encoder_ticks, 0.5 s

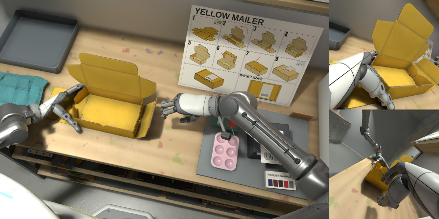R joints 31 63 -46 117 111 -43 -57, 495 -157 104, 2 39 -92, 3 92 39, 46, tips 13 19 134, 26 82 136, 7 82 135, -11 43 71. L joints -1 47 -35 117 58 -20 47, 485 159 31, -2 -87 -50, -100 3 0, 104, tips 8 14 131, 28 -155 105, 6 -148 125, -19 -157 105. Torso joints 804. Base. Camera 101 -188 969, 43 7 -90, 20 -98 2
2398,2760,1522,3376,3308,1559,1397,46,13,19,134,26,82,136,7,82,135,-11,43,71,2032,2584,1651,3377,2709,1820,2581,104,8,14,131,28,-155,105,6,-148,125,-19,-157,105,804,0,0,2048

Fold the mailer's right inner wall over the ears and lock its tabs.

2322,2603,1584,3252,3439,1537,1185,47,14,19,134,26,82,136,7,82,135,-11,43,71,2032,2585,1651,3377,2709,1820,2581,104,8,9,133,28,-154,105,6,-143,128,-20,-157,106,804,0,0,2048
